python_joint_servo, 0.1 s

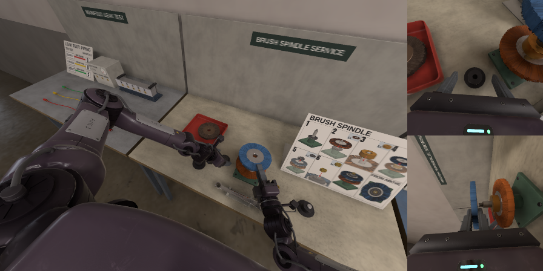R joints 43 39 -114 98 65 -12 -42, 493 -32 141, 87 50 0, 0 0 -100, 12. L joints 76 46 -123 98 -6 -24 -86, 544 132 37, 56 -33 -76, -51 -86 0, 80. Torso joints 860. Base. Camera 125 35 707, 58 29 -77, 45 -89 0
right.servo_j([0.759, 0.677, -1.986, 1.712, 1.135, -0.212, -0.740])
right.gripper.move(0.012)
left.servo_j([1.330, 0.802, -2.138, 1.709, -0.108, -0.412, -1.499])
left.gripper.move(0.080)
torso.move(0.860)
base.move(0.000, 0.000, 0.000)

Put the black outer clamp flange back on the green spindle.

right.servo_j([0.739, 0.659, -1.982, 1.673, 1.145, -0.195, -0.729])
right.gripper.move(0.000)
left.servo_j([1.300, 0.768, -2.133, 1.659, -0.092, -0.409, -1.493])
